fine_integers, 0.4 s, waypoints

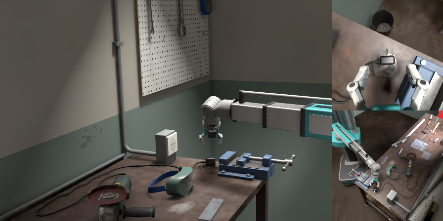R 744 351 104, 49 -16 -86, -29 -96 1, 60. Camera -863 996 618, 94 -27 -21, -28 -96 -4
74411,35108,10421,29154,-4368,8078,5968

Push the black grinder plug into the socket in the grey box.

74447,35094,7770,29091,-4361,8224,5969
